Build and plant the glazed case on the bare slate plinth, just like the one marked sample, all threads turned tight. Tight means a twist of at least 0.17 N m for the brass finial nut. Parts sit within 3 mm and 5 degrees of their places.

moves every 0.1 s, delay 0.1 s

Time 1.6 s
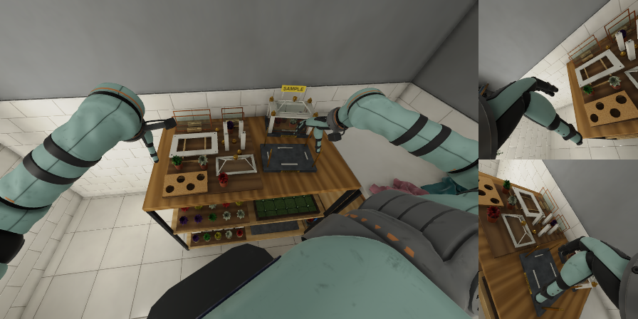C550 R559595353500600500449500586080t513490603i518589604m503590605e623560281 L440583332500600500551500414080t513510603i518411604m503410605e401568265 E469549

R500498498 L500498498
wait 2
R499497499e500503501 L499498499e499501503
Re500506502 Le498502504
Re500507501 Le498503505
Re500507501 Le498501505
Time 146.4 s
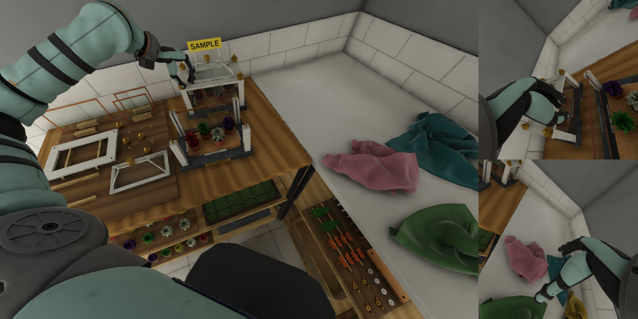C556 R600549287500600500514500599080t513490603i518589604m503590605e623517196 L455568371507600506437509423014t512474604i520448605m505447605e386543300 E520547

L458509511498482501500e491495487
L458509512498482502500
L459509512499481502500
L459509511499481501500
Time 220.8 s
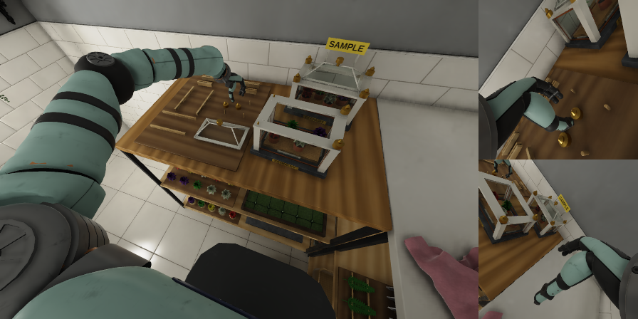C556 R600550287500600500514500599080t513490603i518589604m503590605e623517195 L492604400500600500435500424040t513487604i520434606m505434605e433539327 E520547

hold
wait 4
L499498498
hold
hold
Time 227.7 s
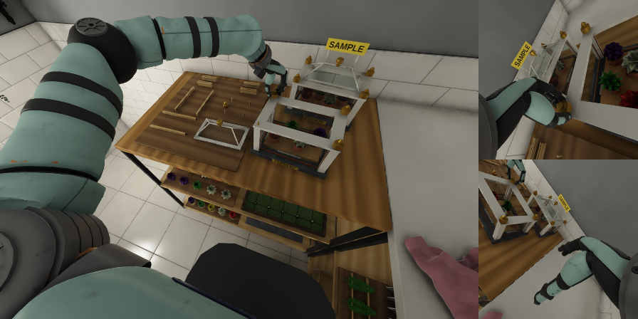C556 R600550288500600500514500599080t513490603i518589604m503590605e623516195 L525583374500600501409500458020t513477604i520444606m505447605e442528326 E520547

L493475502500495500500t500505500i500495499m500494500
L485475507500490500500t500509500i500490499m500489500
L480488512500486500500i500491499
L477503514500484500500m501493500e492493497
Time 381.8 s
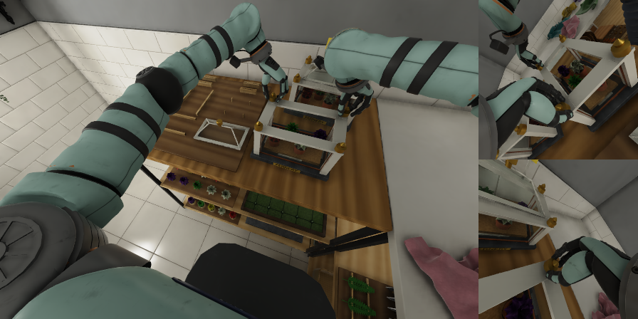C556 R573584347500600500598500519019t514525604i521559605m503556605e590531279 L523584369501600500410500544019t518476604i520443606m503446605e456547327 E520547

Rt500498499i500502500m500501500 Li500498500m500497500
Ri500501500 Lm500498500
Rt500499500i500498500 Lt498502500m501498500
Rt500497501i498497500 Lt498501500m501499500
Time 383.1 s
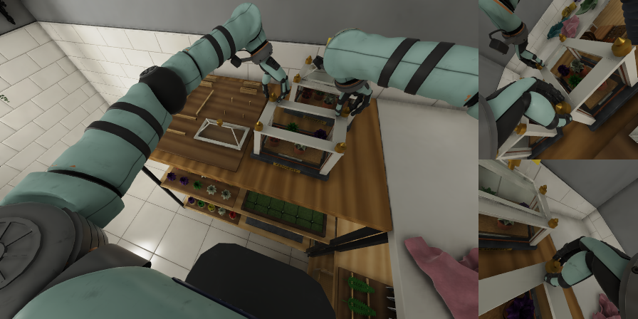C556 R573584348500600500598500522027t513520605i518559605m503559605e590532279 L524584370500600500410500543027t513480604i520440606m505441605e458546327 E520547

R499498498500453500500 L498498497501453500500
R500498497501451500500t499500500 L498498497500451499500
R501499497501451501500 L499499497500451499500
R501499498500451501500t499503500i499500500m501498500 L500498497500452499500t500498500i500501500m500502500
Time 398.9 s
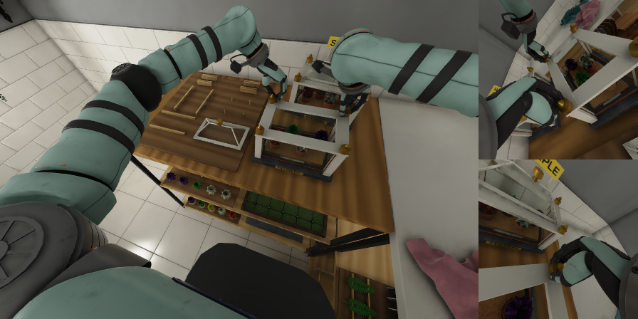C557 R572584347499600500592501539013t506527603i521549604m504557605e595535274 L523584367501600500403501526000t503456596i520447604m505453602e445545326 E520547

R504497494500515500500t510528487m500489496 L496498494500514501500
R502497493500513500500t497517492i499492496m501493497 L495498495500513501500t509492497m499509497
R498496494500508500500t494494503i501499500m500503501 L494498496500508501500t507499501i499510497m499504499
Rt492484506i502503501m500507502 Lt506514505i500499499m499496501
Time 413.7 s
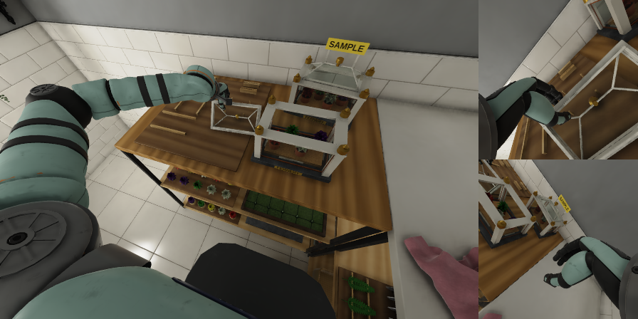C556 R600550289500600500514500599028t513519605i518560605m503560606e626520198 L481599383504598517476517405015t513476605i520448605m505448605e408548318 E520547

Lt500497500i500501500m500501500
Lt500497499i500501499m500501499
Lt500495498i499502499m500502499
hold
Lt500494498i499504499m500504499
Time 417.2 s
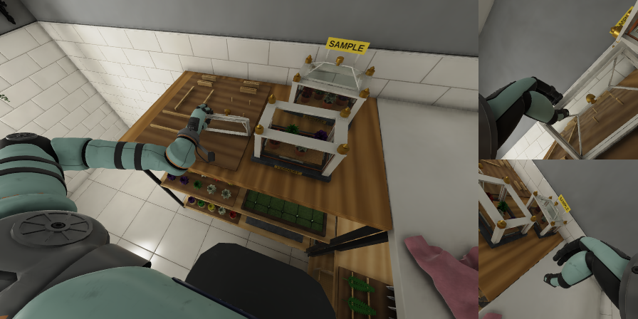C556 R601550289500600500514500599028t513519605i518560605m503560606e626520199 L469594362521557579486582445006t513470604i520452605m506452605e388561300 E520547

L496500487t500501500i500499500m499500500
L496500486500499501500m500499500
L496501487m500499500e499499498
L497502488t499500500i500499500m500499500
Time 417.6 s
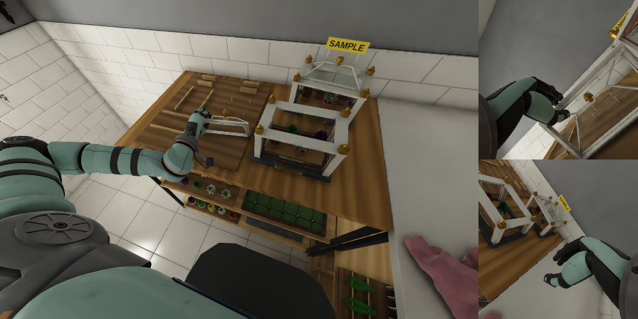C556 R600549289500600500514500599028t513519605i518560605m503560606e626520198 L468594357520557580486582444009t513472604i520451605m505451605e387562298 E520547

L498502489t500501500i500498500m500498500
L498503490t500508500i500490500m500490500
L497504491t500504500i500496500m500495500
L497504491t499509500i500493500m500492500
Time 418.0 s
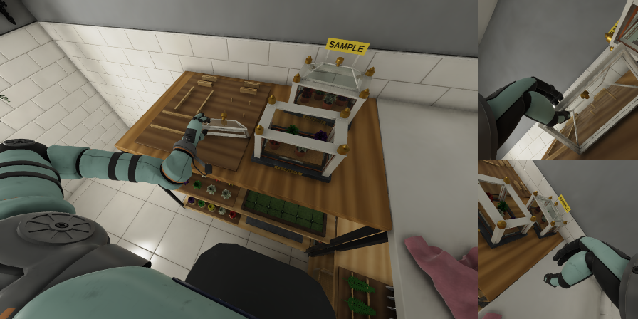C556 R601550289500600500514500599028t513519605i518560605m503560606e626520198 L467596353519557580486582444018t513476604i520446605m506446605e386562297 E520547

L498505491t499503500i500498500m500498500
L498505492t500509500i500493500m500493500
L498505493t500504500i500498500m500498500
L498506494t500509500i500493500m500493500
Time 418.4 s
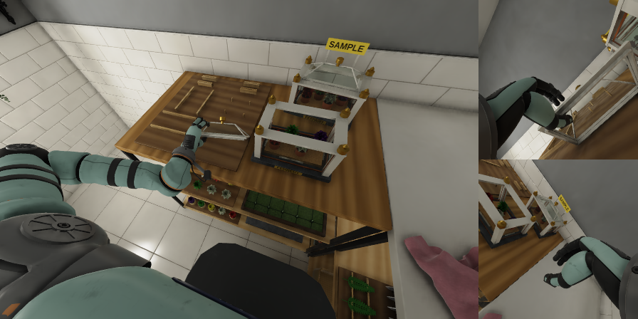C556 R601550289500600500514500599028t513519605i518560605m503560606e626520198 L466599349520557580486582444031t513484604i520440605m506440605e385564296 E520547

L498506494t500505500i500497500m500498500
L498505494t500508499i500494500m500494500
L499506494i500497500m500497500
L499506495t500506499i500495500m500495500
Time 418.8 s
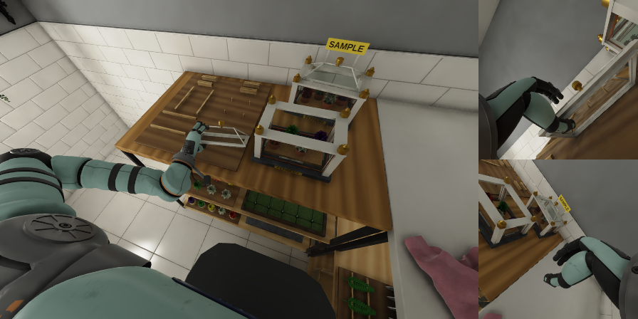C556 R601550289500600500514500599028t513519605i518560605m503560606e626520199 L465602347519557580486582444044t513492604i520435605m506435605e385566294 E520547

L499506495t499505500i500496500m500496500
L499507496t499504500i500496500m500496500
L499507497t499504500i500496500m500495500e502504501
L499507497t500503500i500496500e502503502
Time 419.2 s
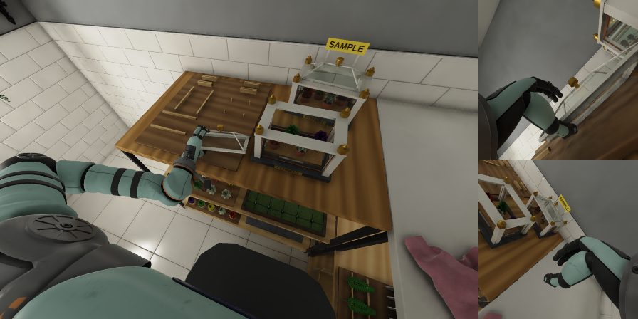C556 R601550289500600500514500599028t513519605i518560605m503560606e626520199 L465606345519557580486582444055t512498604i520430605m506430605e385569293 E520547

L499508497t500501501
L499505497499500500500
L498503496498500500500t500499501
L498502495496500501500t500500501
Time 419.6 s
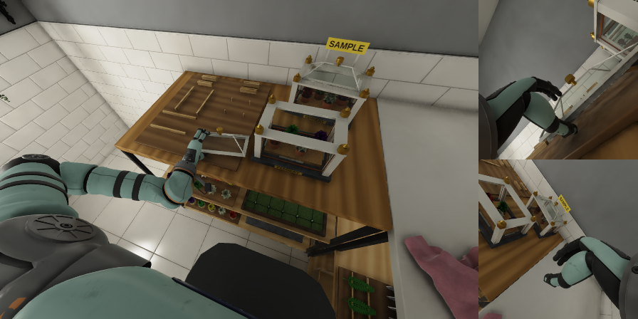C556 R601550289500600500514500599028t513519605i518560605m503560606e626520199 L465609344519558579486581444057t512497605i520427605m506427605e386570294 E520547

L498500494494500502500t500502500
L498499493493500502500
L498499492492500502500t500505499
L498499491491500502500t500506499
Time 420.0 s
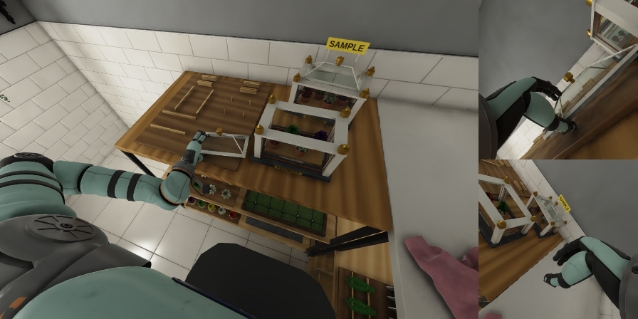C556 R601550289500600500514500599028t513519605i518560605m503560606e626520198 L464610341518566573484575436054t513493605i520427605m506427605e384568293 E520547

L498500491491500502500
L498500493t500506499
hold
hold
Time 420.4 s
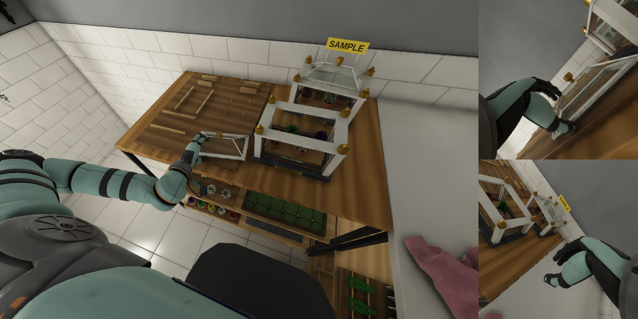C556 R601550289500600500514500599028t513519605i518560605m503560606e626520199 L463610338516573567482569429054t513494605i520427605m506427605e383565293 E520547

Lt500507499
hold
hold
Lt500507500
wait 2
L500497502496500501500
L500493505493500501500t499508499
L500489507490500502500
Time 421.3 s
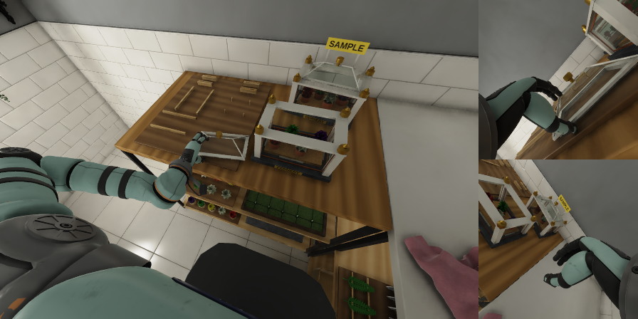C556 R601550289500600500514500599028t513519605i518560605m503560606e626520199 L463610339516576563482565426059t513498604i520427605m506427605e383564293 E520547

L501486509486499503500t500497500
L502485511484499504500t500494500e504469512
L502484512483500504500t500493501e505469510
L502483512483500504500e504473507
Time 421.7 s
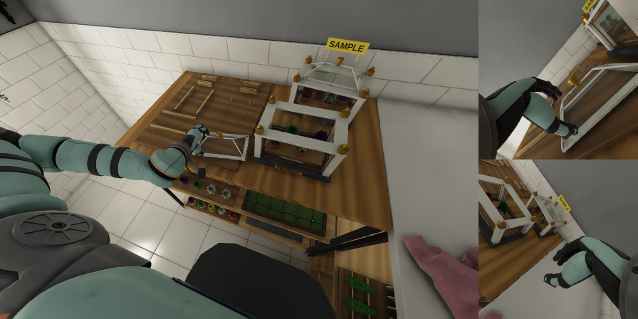C556 R601550289500600500514500599028t513519605i518560605m503560606e626520199 L464605343511588546480547414058t512498604i520427605m506427605e384553297 E520547

L503482510483499504500t500496500i500503500m500503500e505478508
L509480508483498504500t500495500i500505500m500505500e512485514
L516479506483498503500i500505500
L522483504484498503500t500495500i500505500m500505500
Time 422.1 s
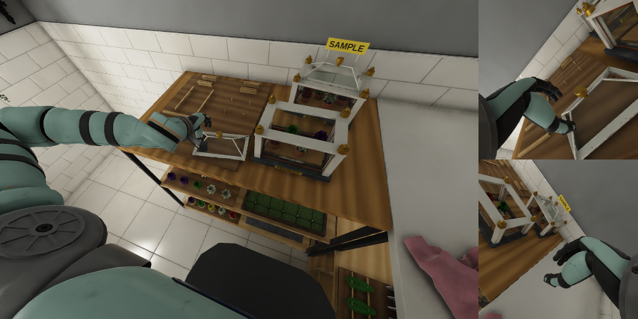C556 R601550289500600500514500599028t513519605i518560605m503560606e626520199 L467598347505598522479522405050t512492604i520430605m506430605e387543301 E520547

L524490501485497503500t500495500i500505500m500505500
L520495500489498502500
L513498499493499501500i500502500m500501500
L506499498496499501500t500493499i500504499m500503499
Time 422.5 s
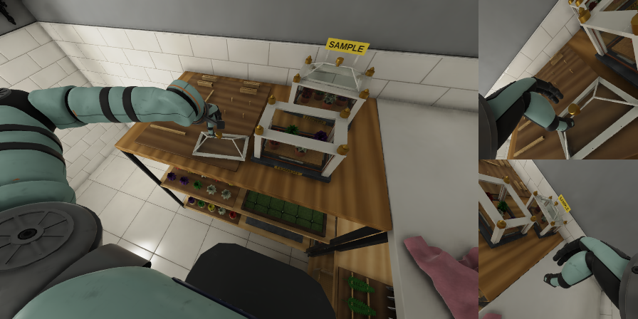C556 R601550289500600500514500599028t513519605i518560605m503560606e626520198 L476594347501600502482502402040t513488604i520435605m506435605e396544310 E520547

Lt500499500i500501500m500501500
Li500499500m500500501
Lm500499501
Li500499500
hold
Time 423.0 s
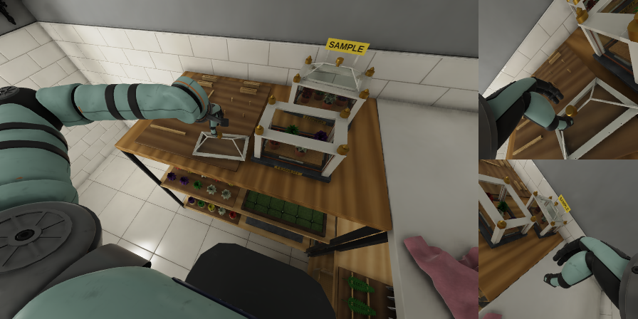C556 R601550289500600500514500599028t513519605i518560605m503560606e626520198 L477594347500600500482500402038t512486604i520435605m506436606e399544312 E520547

L499500500
hold
hold
hold
L500504499
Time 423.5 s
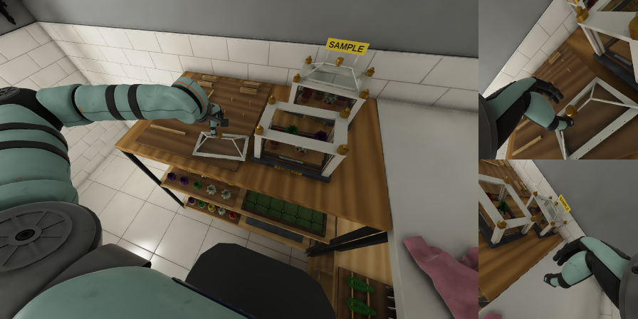C556 R601550289500600500514500599028t513519605i518560605m503560606e626520198 L477595347500600500482500402038t512486604i520435605m506436606e399545312 E520547

L500510498
L500513498
L500513499t500497500i500502500m500503500
L499511499t500491500i500508500m500509500
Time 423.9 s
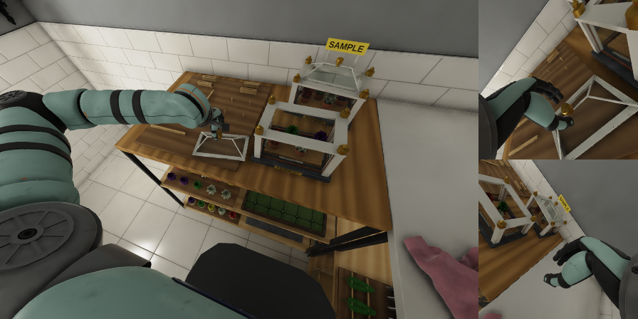C556 R601550289500600500514500599028t513519605i518560605m503560606e626520198 L477600347500600500482500402038t512486604i520435605m506436606e399548312 E520547

L499508499t500488500i500511500m500513500
L500504499t500488500i500511500m500511500
Lt500496500i500505500
Li500505500m500499499
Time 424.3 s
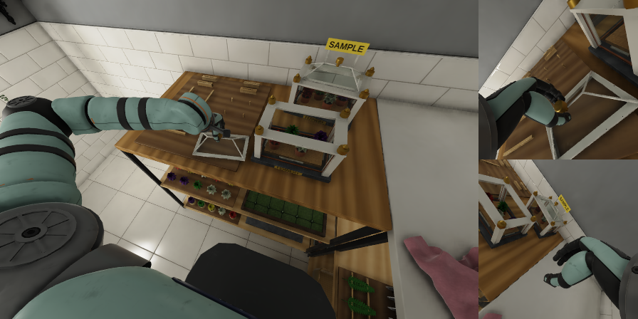C556 R601550289500600500514500599028t513519605i518560605m503560606e626520198 L477603347500600500482500402018t512476605i520445605m506446606e399549312 E520547

Lt501494498i499503499m499505498
Lt502485495i499506498m499509496
Lt503479492i498509497m499513495
L499498499i499509497m500510496
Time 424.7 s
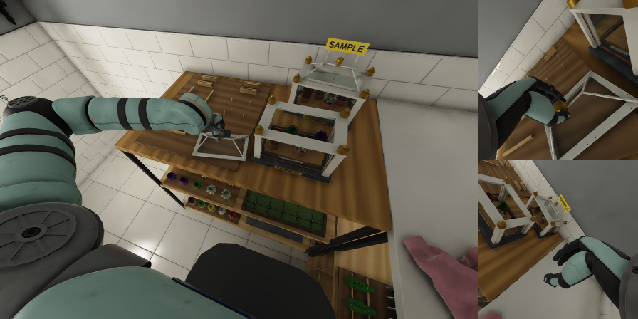C556 R601550289500600500514500599028t513519605i518560605m503560606e626520198 L477603347500600500482500402012t513473604i520448605m505449605e399550312 E520547

Lt501487495
L499493499i499509497m500506498
L500482499t500487495
L500469499t500486495
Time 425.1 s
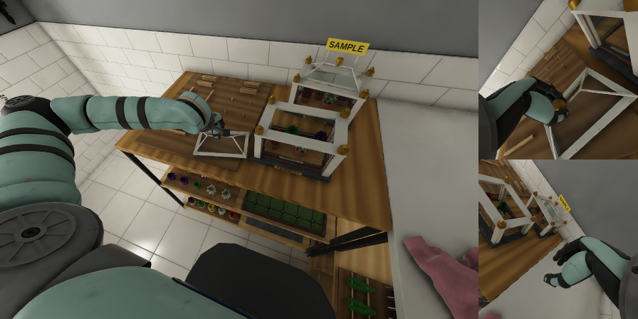C556 R601550289500600500514500599028t513519605i518560605m503560606e626520198 L477602347500600500482500402008t513471603i520449605m506452604e399549312 E520547

L499456499
L500449499t501483494i498509497m499507497
L500445499m499508497
L501444499t502483494
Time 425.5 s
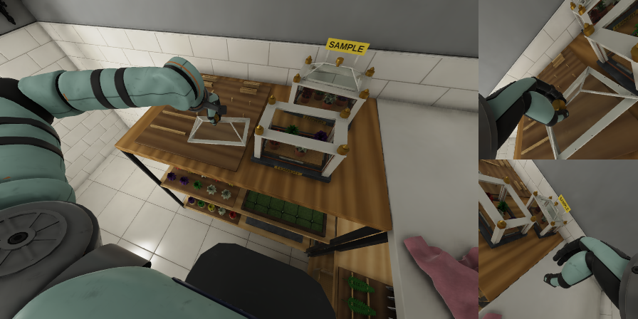C556 R601550289500600500514500599028t513519605i518560605m503560606e626520198 L477582347500600500482500402007t512471603i520450604m505451604e399540312 E520547

L504444499t502484494
L513448498500501500500t502485494m500507497
L528458496500503500500t501486495i498507497
L541471495500504500500t501487496i499507498m500506498
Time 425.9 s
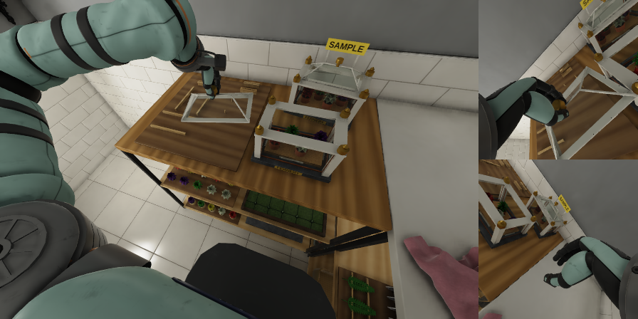C556 R601550289500600500514500599028t513519605i518560605m503560606e626520198 L482560347500600500481500402007t513471603i520450604m505452605e402529313 E520547

L549485495500504500500m500505498
L553494494500504500500t501487496
L554497493501505499500t501488496i499506498
L553498493501505499500t501489496m500504498
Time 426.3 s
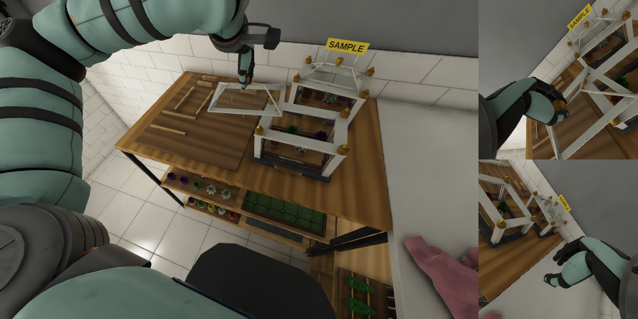C556 R600550289500600500514500599028t513519605i518560605m503560606e626520198 L504554344499600499475499403008t512471604i520450605m505452605e421525322 E520547

L553499493501504499500t500491497i499505499m500503499
L553501493501504499500i499504499
L552503494500505499500e550509503
L546512494500504498500e543515501
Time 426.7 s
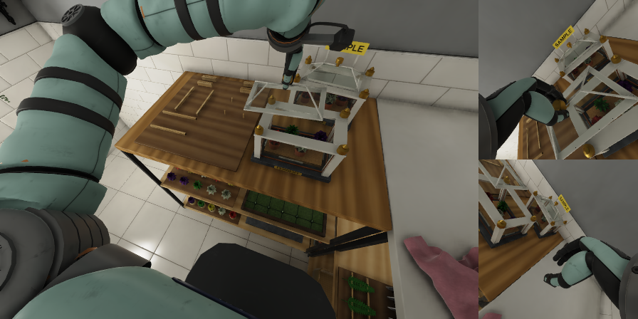C556 R600550289500600500514500599028t513519605i518560605m503560606e626520198 L528555342499600500468499405009t512472604i521450605m505451605e444524326 E520547

L534526496501503498500e532522501
L519531497t501492498e517525502
L506527499
L500516500500501499500m500503499
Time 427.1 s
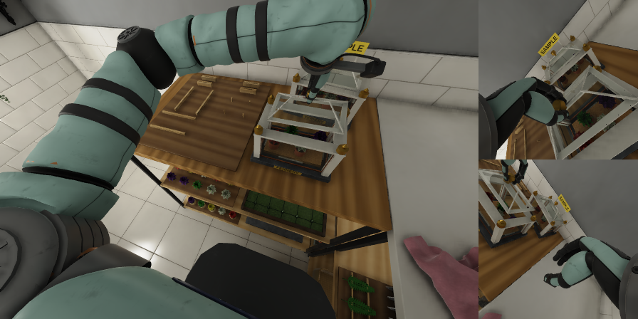C556 R600550289500600500514500599028t513519605i518560605m503560606e625520198 L541566340499600500465499406009t512472604i520450605m505451605e458531326 E520547

L498506499
Lt501493498
L499498499
Li499504499m500502500
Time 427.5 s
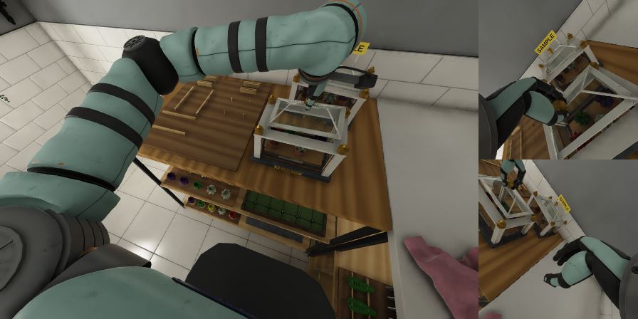C556 R600550289500600500514500599028t513519605i518560605m503560606e626520198 L541569340500600500464500407009t512472604i520450605m506451605e459534327 E520547

hold
Lt500494498
hold
Lt500496499i499503499m500501499
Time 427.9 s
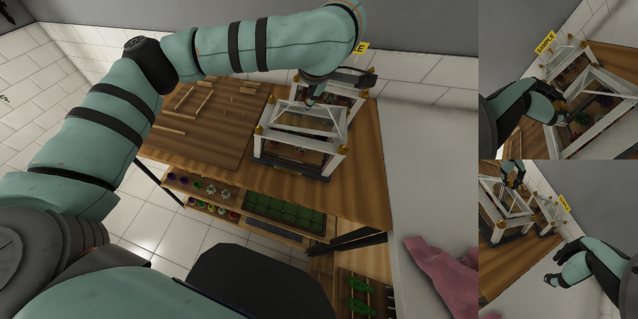C556 R600550289500600500514500599028t513519605i518560605m503560606e626520198 L541569340500600500464500407009t512472604i520449605m506451606e458534327 E520547

hold
L499498499500500501500
L499498499499499502500t501494498
L499499499498499504500t501492498i499504499m500502499
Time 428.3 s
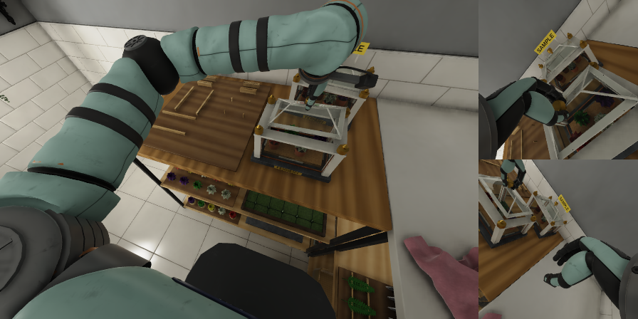C556 R600550289500600500514500599028t513519605i518560605m503560606e626520198 L541569340499600499464499407010t512473604i520450605m506451605e459534326 E520547

L499499499498499506500
L498499500498498506500t501491497i499505498m499504498
L498499499498499505500
L499498499498500503500i499506498m500504499
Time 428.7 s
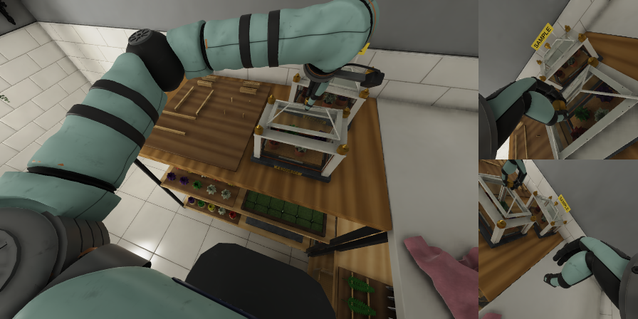C556 R600550289500600500514500599028t513519605i518560605m503560606e626520198 L541569340491599496467493406008t512472604i520449605m505451605e462532326 E520547

Lt502490497i499507498m500504499
L498498499t502486495i499508497m500506498
Lt502486496
Lt502488496m500505498
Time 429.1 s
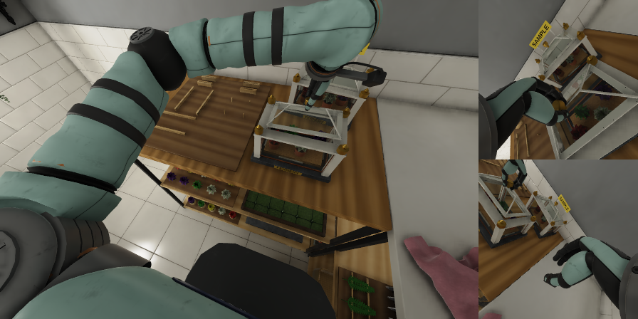C556 R600550289500600500514500599028t513519605i518560605m503560606e626520198 L541569340489599494467491406007t512471604i520451605m505452605e463531325 E520547

Li498506498
Lt501490497i498505499m500504499
Lt501491498m499503499
Lt501492498i499505499
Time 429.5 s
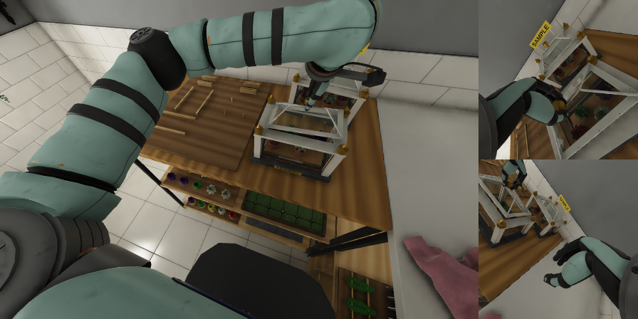C556 R600550289500600500514500599028t513519605i518560605m503560606e626520198 L541569340489599494467491406008t512471604i520450605m506452605e463531325 E520547

Lt501493498m500502499
Lt501495499i500504499m500501500
Lt501497499i500503499
Lt500498500i500501500
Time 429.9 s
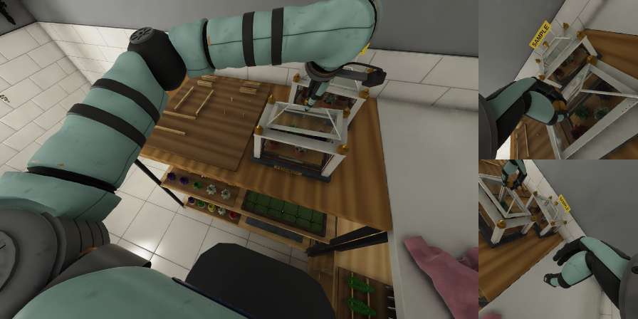C556 R600550289500600500514500599028t513519605i518560605m503560606e626520198 L541569340489599494467491406009t512472604i520450605m505451606e463531325 E520547

Lt500499500
hold
Li500501499m500500499
Lt500499499
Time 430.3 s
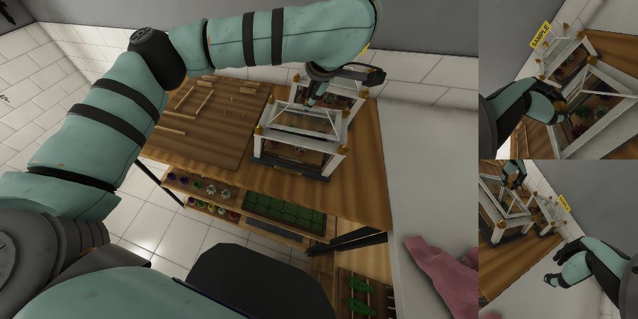C556 R600550289500600500514500599028t513519605i518560605m503560606e626520198 L541569340489599494467491406011t512474605i520449606m505451606e463531325 E520547

hold
L498499500500500501500t500498499m500501500
L499501500499500502500t501495499i499502500m500502500
L499502499498500502500t501490497i499504499m500504498
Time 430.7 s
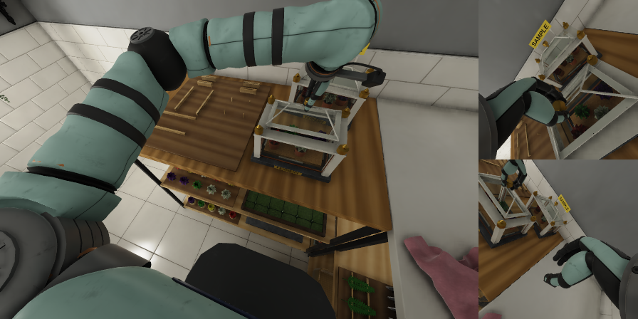C556 R600550289500600500514500599028t513519605i518560605m503560606e626520198 L541570340488599494467490406011t512474604i520449605m505451606e463531325 E520547

L499501499499500502500t502485495i499506498m500507497
L499500500t501488496m500506497
Lt501490497m500505498
hold
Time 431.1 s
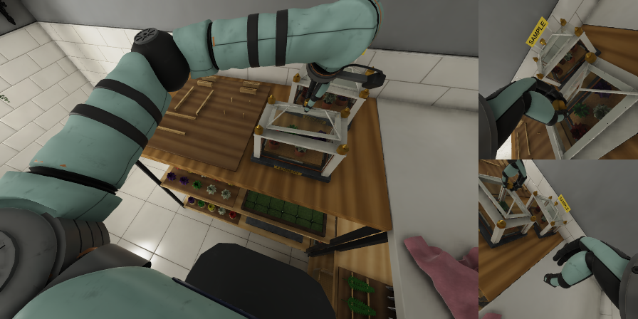C556 R600550289500600500514500599028t513519605i518560605m503560606e626520198 L541571340485599492467488406007t513471604i520450605m506452605e465532325 E520547

hold
Lt500491497i499504499
Lt500491498
Lt500492498m499504499
Li499504499
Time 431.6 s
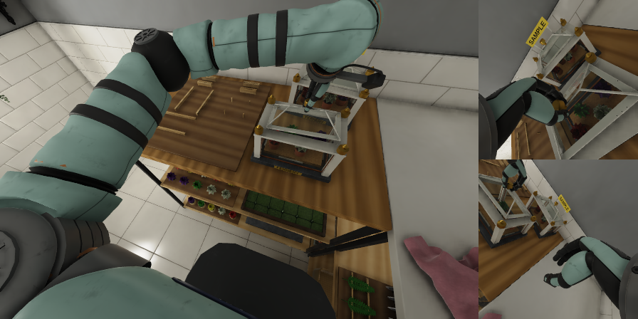C556 R600550289500600500514500599028t513519605i518560605m503560606e626520198 L541571340485599493467488406008t513472604i520450605m506452605e465532325 E520547

Lt501494498i499503499m499503499
Lt500495499i499502499m500502499
L498498498502501500500t500497499
L498499498504501501500m500501499
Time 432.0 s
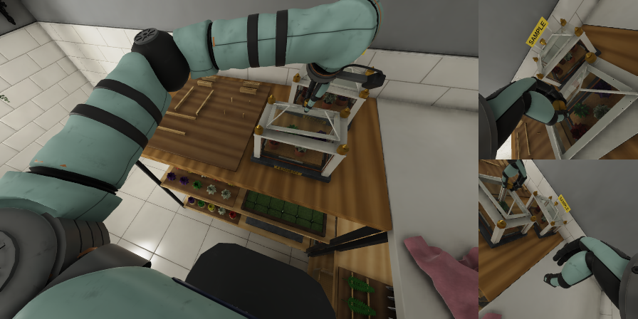C556 R600550289500600500514500599028t513519605i518560605m503560606e626520198 L541571340485599493467488406009t513472604i520450605m505452605e465532325 E520547

L499499498505501501500t500496499i500502500
L499499498504501500500t500494499
L498498498502501500500t501492498i499504499m500503499
L498498499
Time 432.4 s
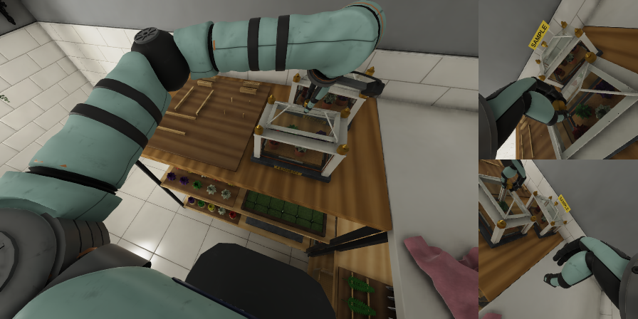C556 R600550289500600500514500599028t513519605i518560605m503560606e626520198 L541571340484599499466494406009t512472604i520449605m505451605e465532325 E520547

Lt500495499i499503499
Lt500497499m500502500
Lt500498499i500502499m500501500
hold
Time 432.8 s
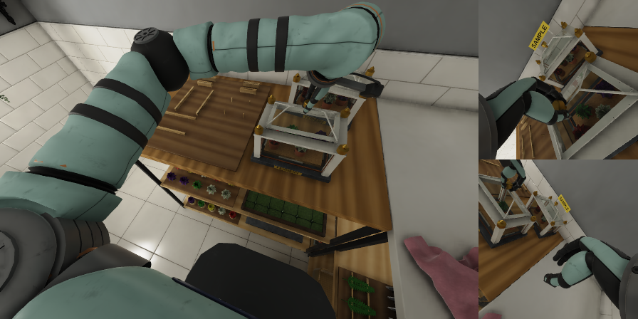C556 R600550289500600500514500599028t513519605i518560605m503560606e626520198 L541571340484599500465494406009t512472604i520450605m505452605e465532325 E520547

Lt500499500i500501500
Lt500497499
Lt501494499i499502500m500503499
Lm500502499
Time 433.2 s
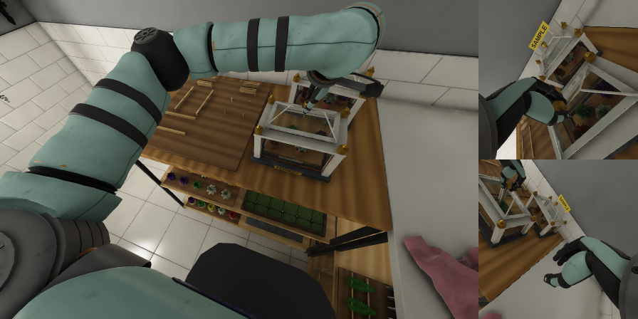C556 R600550289500600500514500599028t513519605i518560605m503560606e626520198 L541571340484599500465494406010t512473604i520450605m505451606e465532325 E520547

L499499499499500501500t500496499
L500500500499500502500t500497499i500502499
L500501500499500502500t499498499m500501499
L499502499t500499500i500501500m500501500
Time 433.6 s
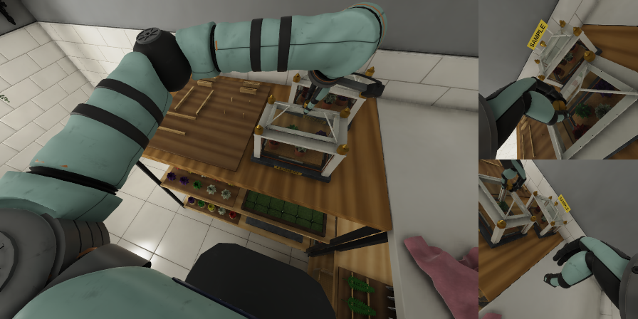C556 R600550289500600500514500599028t513519605i518560605m503560606e626520198 L541572340482598498465492407009t512473604i520450605m505451606e466532325 E520547

L498503499t500499500i500500501m500501500
L498502499t501500500i500499500m500499500
L498500499t500501500i500498500m500498500
Lt500502500i499498500m500498500
